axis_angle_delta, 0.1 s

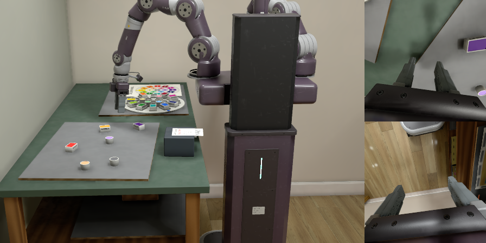R 412 -35 77, 0 0 -100, 0 100 0, 94. L 201 542 75, -2 9 -100, -94 -34 -1, 43. Base. Camera -1643 347 637, 95 -4 -32, -4 -100 0

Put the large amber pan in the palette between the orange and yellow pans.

right position: 0.0 0.0 0.0
left position: -5.1 2.7 0.0; rotation: 0.33 0.25 -0.91 3.3
base: 0.0 0.0 0.0
